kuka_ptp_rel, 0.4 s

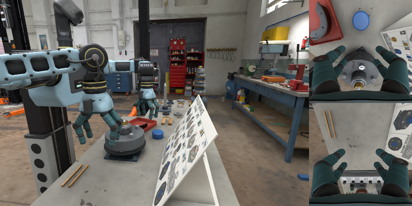R joints 105 88 -97 126 96 -97 39, 363 -342 1044, 0 0 -100, 100 0 0, 68, tips 19 -42 131, 19 42 131, -19 42 131, -19 -42 131. L joints 90 25 -91 102 90 -89 -138, 427 33 994, 0 -1 -100, 81 -58 0, 68, tips 19 42 131, 19 -42 131, -19 -42 131, -19 42 131. Torso joints 732. Base. Camera 584 -749 1258, -15 96 -25, 99 15 -1

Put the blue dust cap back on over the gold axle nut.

R: PTP_REL {A1 -0.32, A2 0.15, A3 -0.31, A4 0.10, A5 -0.40, A6 0.49, A7 -0.10}
R: GRIP(67.9)
L: PTP_REL {A1 -5.80, A2 3.53, A3 -4.45, A4 -6.11, A5 -5.45, A6 7.14, A7 6.59}
L: GRIP(68.1)
SET_torso({t1 3.2})
